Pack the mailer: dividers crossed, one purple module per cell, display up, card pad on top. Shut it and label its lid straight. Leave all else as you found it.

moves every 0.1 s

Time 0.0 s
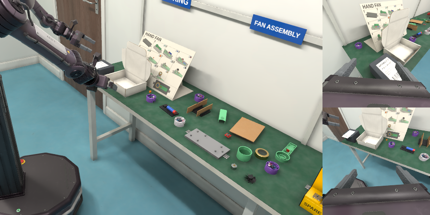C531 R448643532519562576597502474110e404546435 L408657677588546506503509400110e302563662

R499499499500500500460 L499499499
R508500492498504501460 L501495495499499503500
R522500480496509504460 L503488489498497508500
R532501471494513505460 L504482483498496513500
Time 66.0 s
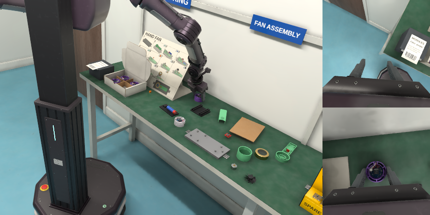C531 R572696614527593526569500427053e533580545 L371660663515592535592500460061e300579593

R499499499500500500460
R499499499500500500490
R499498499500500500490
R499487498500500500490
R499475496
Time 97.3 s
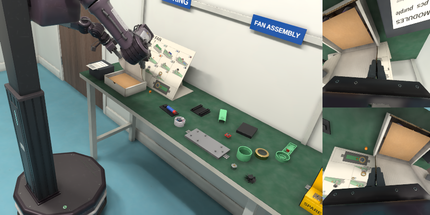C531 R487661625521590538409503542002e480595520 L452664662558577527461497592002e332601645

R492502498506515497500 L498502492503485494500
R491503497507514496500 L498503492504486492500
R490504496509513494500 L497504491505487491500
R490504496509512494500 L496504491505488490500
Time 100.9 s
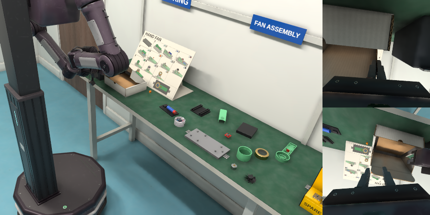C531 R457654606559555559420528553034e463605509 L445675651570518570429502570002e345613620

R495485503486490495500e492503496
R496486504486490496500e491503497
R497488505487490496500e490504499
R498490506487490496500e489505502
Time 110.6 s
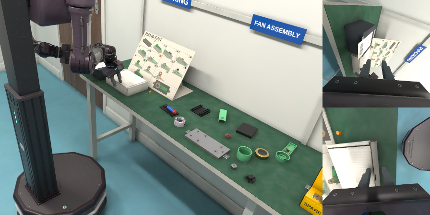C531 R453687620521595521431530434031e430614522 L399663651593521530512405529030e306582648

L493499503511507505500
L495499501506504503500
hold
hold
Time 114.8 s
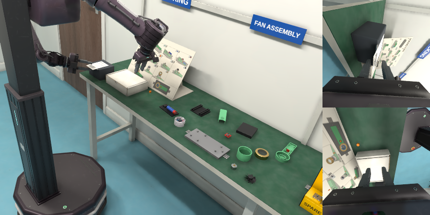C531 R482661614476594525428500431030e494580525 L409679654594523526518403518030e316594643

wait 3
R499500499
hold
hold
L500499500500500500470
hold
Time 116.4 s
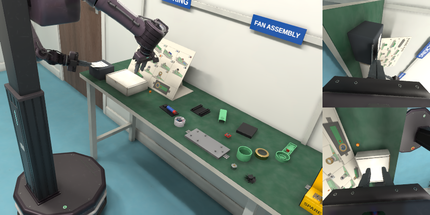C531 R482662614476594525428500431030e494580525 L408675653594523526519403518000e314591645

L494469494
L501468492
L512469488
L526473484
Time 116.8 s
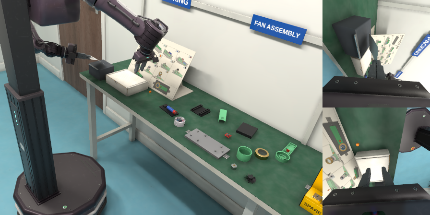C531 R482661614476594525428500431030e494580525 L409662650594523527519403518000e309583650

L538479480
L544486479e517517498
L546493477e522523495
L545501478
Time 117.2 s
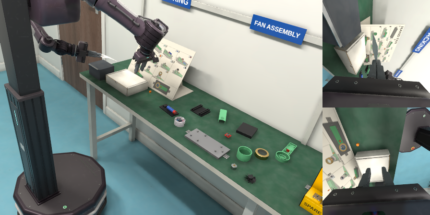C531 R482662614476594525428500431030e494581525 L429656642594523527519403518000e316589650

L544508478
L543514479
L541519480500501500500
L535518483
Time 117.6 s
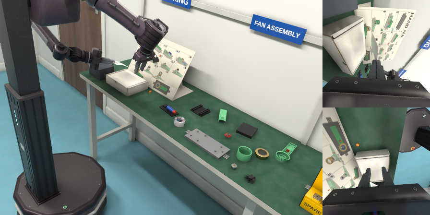C531 R482661614476594525428500431030e494581525 L446660634594523526518403518000e329602642

L527515487
L516509491
L505503496
hold
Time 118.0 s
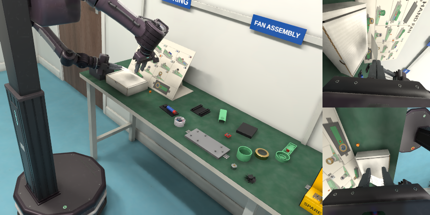C531 R482662614476594525428500431030e494581525 L457666629594523526518403518000e337607637

hold
hold
hold
hold
L498500501
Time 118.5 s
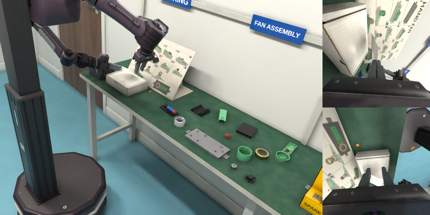C531 R482662614476594525428500431030e494581525 L457666629594523526519403518000e336606637

hold
hold
R498500502 L499500500
R495503511 L503507504
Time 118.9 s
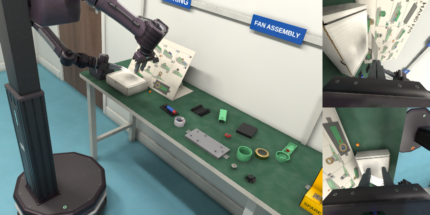C531 R482662614476594525428500431030e494581525 L456667630594523526519403518000e336606637

R490507522 L507515507
R487510533500500499500 L505517506
R485511540 L501515503
R483511542 L498514499
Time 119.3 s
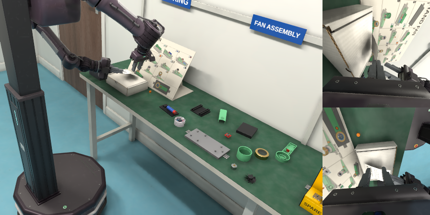C531 R477666628476594525428500431030e490584538 L459673632594523526519403518000e340608635

R482513540 L495513497
R485521534 L495513496
R489528526 L496512496
R495530514 L498507497
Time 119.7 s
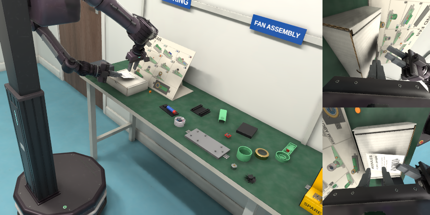C531 R470676643476594525428500431030e482586556 L457679631594523526518403518000e342610631

R499527503
R500521498
R500513498
R500507499500500499500
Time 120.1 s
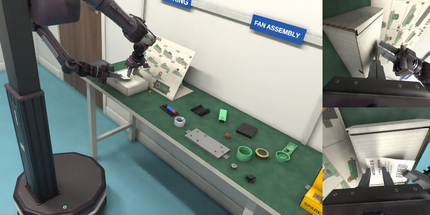C531 R469684644476594525428500430031e478588560 L457680631594523526519403518000e343610631

hold
hold
L499497499500500499520
hold
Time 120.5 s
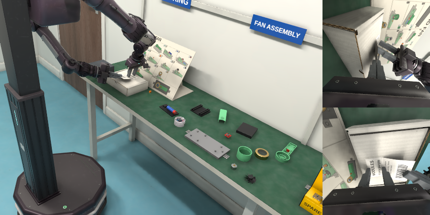C531 R469685644476594524428499430031e477588561 L457681631594524526519404518000e343610631

hold
hold
L499500499
hold
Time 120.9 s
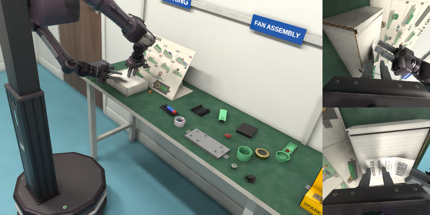C531 R470685644477594525428501430030e477588560 L457680631594523526519403518020e343610630

L499499500
L493498498
L486498496
L480497495e488496506
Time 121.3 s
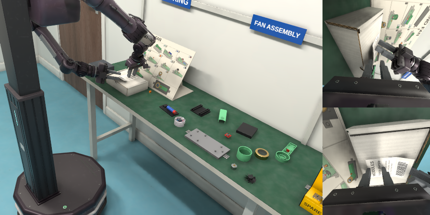C531 R470685644477594525428501430030e477588560 L455680630594523526519403518020e340610631

L475496495e485494507
L467493495
R499501499 L461488495
R499496499 L459483500
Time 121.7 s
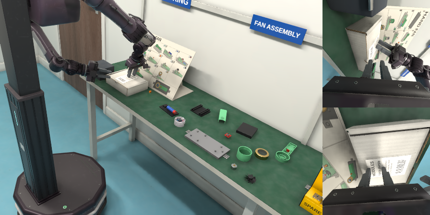C531 R470685644477594525428501430030e477588560 L440676627594523526519403518020e330606634

R497491497 L461478506
R489489489 L463476508
R478491480 L464476508
R474499474 L470480505
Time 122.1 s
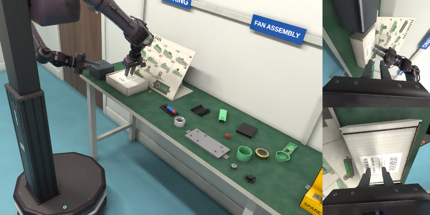C531 R465682640477594524428501431030e480590553 L423667630594523526519404518020e316596641

R475505475 L478485503
R485509485 L489492502
R496510496
R500507500
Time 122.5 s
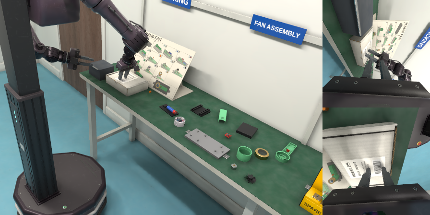C531 R458685633477594525428501431030e480593546 L417662631594523526519403518020e312591644

R500500500
R500491499
R500484499e507494499
R500487499
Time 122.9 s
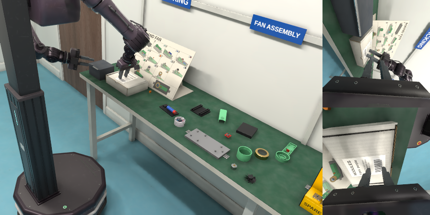C531 R458683634477594525428501431030e481592546 L417663632594523526518403518020e312591643

hold
hold
hold
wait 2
R500498499 L500499498
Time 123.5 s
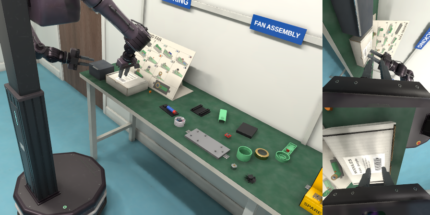C531 R458681634477594524428500431030e482591546 L417663631594523526518403518020e312591643

hold
hold
hold
R500489499500500500540 L500500499500500500540
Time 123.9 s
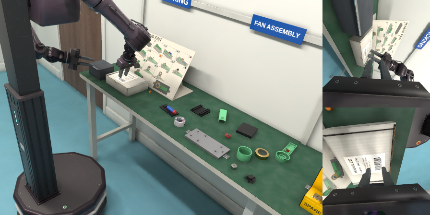C531 R458680633477594524428500431030e482591546 L417663631594523526518403518020e312591643

R502478497500500500540 L500500499500500500540
R510471492500500500540 L500499499501500500540
R519471485500500500540 L500499499501500500540
R528477480500500500540 L500499498500500500533
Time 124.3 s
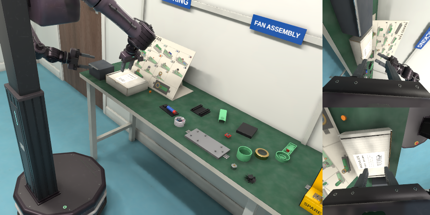C531 R464668630477594525428501431051e487588541 L417663631594523526519403518059e312591643

R534484476500500501540
R535487475500500501526
R534488476
R528490480
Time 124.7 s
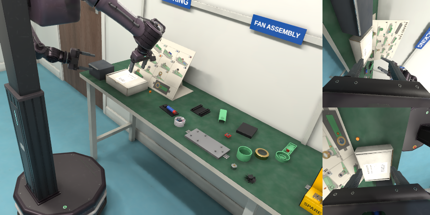C531 R480663620477594525428500431084e492583531 L417662631594523526519403518070e312591643

R520492485
R510495492
R503498497
hold
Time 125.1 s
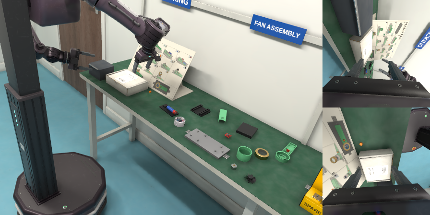C531 R484661617476594525428500431085e494581528 L417662631594523526519403518070e312591643

hold
hold
hold
hold
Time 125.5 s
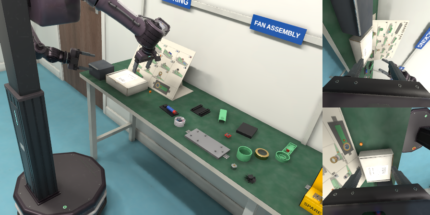C531 R484661617476594525428500431085e494581528 L417662631594523526519403518070e312591643

hold
hold
hold
hold
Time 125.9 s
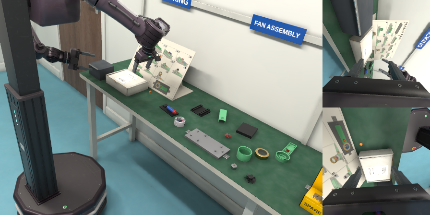C531 R484661617476594525428500431085e494581528 L417663631594523526519403518070e312591643

done
